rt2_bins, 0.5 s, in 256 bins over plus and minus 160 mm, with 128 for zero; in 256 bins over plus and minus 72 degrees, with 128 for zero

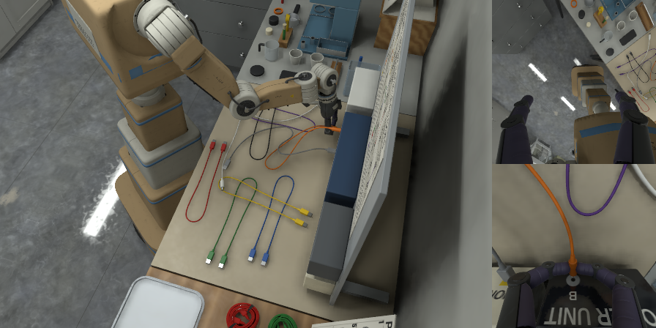R 458 -491 38, 15 -21 -96, 81 58 0, 6, tips 0 -13 129, 0 10 130. L 359 197 556, 0 0 -100, 0 -100 0, 126, tips 0 75 146, 0 -74 147. Base. Camera -298 -1099 1177, 31 48 -82, 82 -57 -3

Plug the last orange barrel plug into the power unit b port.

0 133 121 129 128 128 128 255 128 128 128 128 128 127 127 129 128 128 128 128 0 128 128 128 128 128 128 128 128 128
